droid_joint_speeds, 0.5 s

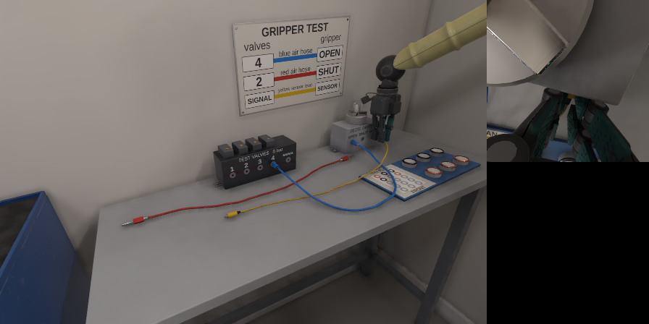R joints 160 43 -7 100 -44 -59 24, 649 -593 937, -3 1 -100, -39 -92 0, 11. Torso joints 516. Base. Camera 378 364 1311, 65 -62 -45, -71 -70 -8

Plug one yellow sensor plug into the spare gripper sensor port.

[0.01, -0.01, -0.01, 0.01, 0.00, 0.00, 0.00, 0.61, 0.000, 0.000, 0.000, 0.002]
